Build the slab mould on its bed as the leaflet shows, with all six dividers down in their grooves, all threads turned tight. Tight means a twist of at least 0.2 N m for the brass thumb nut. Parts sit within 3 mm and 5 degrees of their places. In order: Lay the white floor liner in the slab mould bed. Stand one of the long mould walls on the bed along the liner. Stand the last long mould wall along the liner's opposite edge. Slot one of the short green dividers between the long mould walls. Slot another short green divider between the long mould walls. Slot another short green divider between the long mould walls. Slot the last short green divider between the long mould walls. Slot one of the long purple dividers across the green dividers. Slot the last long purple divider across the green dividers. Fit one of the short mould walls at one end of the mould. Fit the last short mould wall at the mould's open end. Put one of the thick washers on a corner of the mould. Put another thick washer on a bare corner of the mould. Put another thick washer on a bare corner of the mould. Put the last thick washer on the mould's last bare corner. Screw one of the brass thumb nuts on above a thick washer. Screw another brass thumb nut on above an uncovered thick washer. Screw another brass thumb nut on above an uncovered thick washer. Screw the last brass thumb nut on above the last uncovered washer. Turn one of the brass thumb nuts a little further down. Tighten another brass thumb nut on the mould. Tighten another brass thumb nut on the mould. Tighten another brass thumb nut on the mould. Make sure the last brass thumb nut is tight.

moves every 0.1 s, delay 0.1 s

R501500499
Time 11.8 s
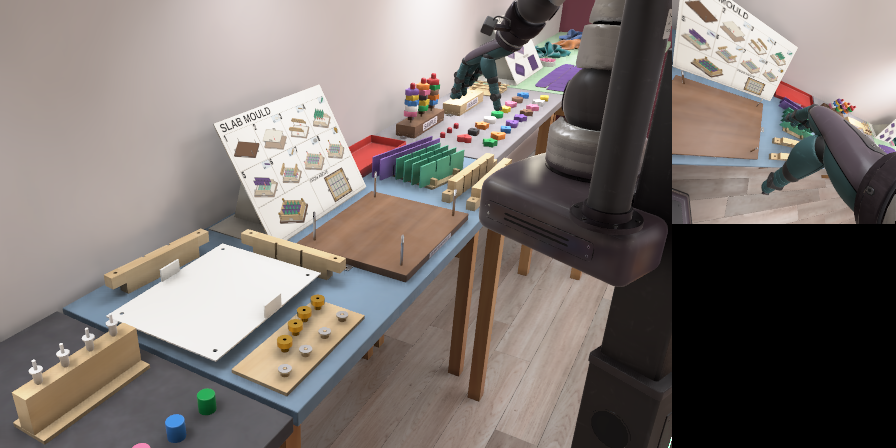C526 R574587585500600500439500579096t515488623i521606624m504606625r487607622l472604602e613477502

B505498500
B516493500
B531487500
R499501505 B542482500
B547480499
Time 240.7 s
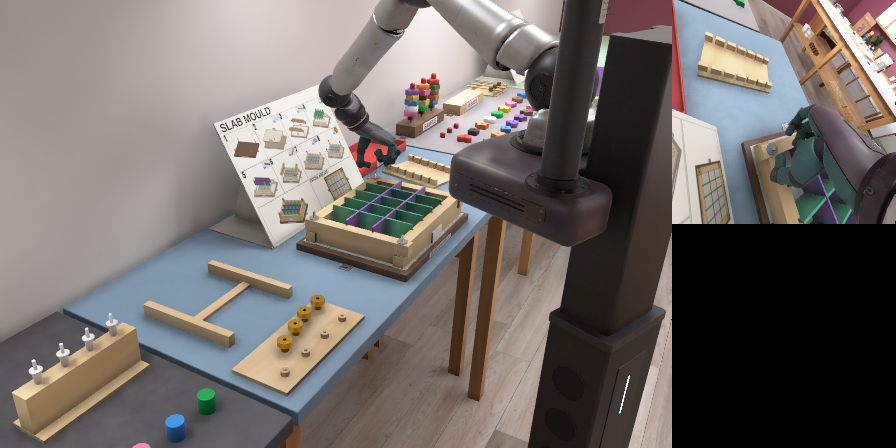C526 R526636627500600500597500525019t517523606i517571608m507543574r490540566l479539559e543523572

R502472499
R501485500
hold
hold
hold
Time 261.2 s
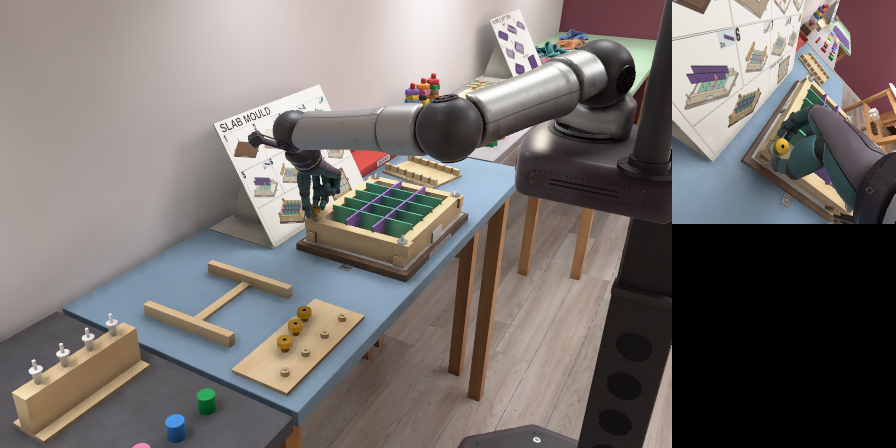C526 R488643567500600499522501597033t515523624i523570625m507571625r490540566l479540559e548569478

R502498501502452501500
R502498501501459501500e494432512
R502499502501464501500
R502499502501471501500e485416548
R503499501501478500500e487421563
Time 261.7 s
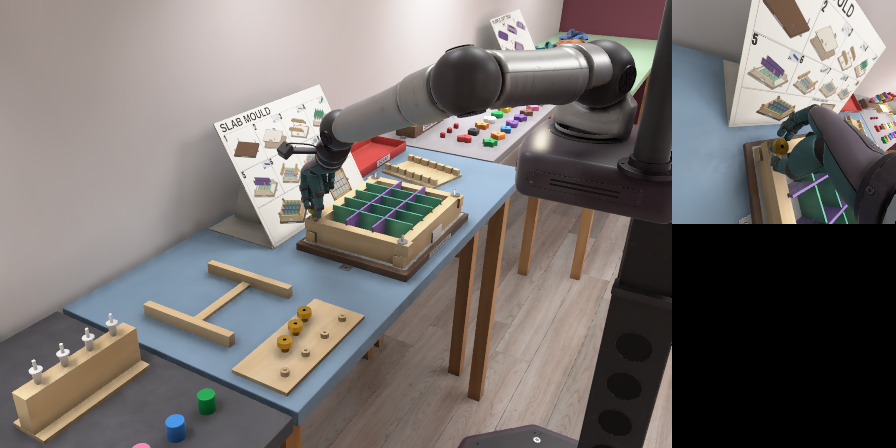C526 R489643567500600500455500589033t515523624i523570625m507571625r490540566l478539560e545541485

R504500501500482499500
R503499500500482500500
R501497500500482501500
R498494499500482501500
R498496498500482501500
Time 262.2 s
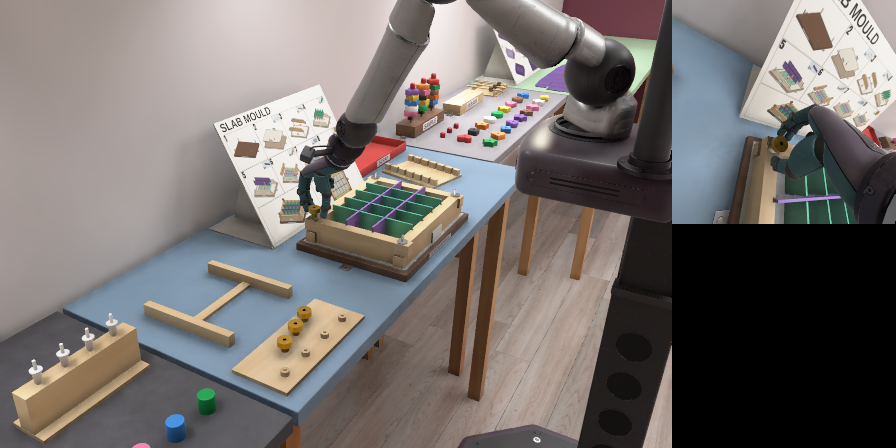C526 R490643568501600501431500573033t515523624i523570625m507571625r490540566l478539560e543513525

R499498498500477500500
R501499499499468500500
R501499500499461500500
R501499500498455501500
R501499499498450501500
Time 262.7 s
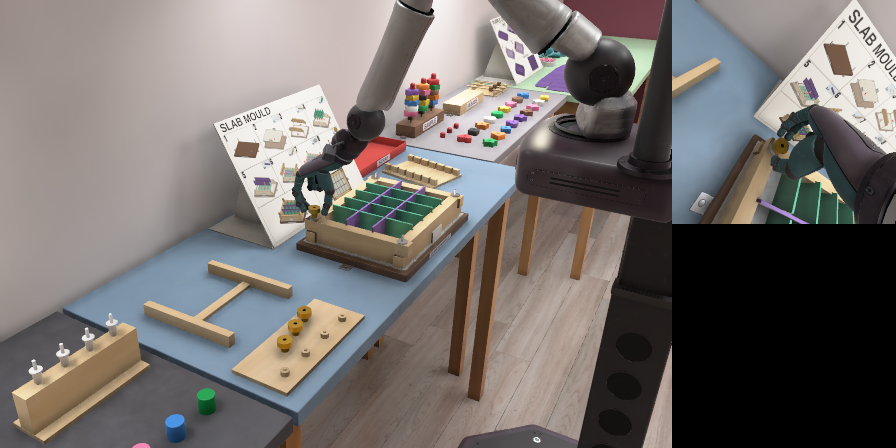C526 R489643567501600502406500535033t515523624i523570625m507571625r490540566l478539560e550510559

R501499500498446500500
R502499501499442500500
R502498503499439500500e564575600
R501498506499437501500
R501498506499441501500
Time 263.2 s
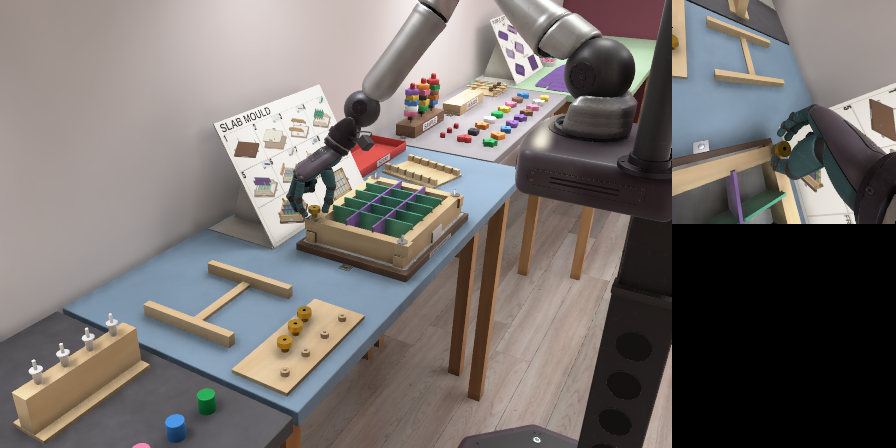C526 R489642567501600502418502443033t515523624i523570625m507571625r490540566l478539560e573532602

R503499503498459501500
hold
R503501498
hold
hold
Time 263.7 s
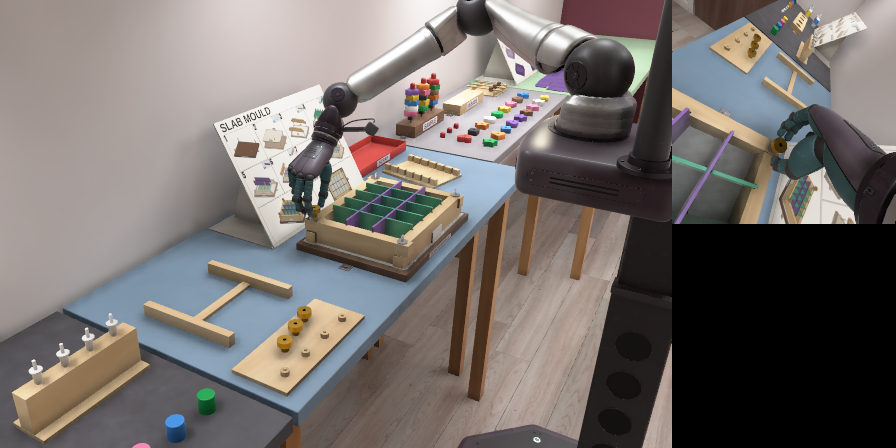C526 R489642568499600501443500418033t515523624i523570625m507571625r490540566l478539560e577546609

hold
hold
R501500499
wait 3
R501499499t500505500i500495500m500495500
hold
Rt500505500
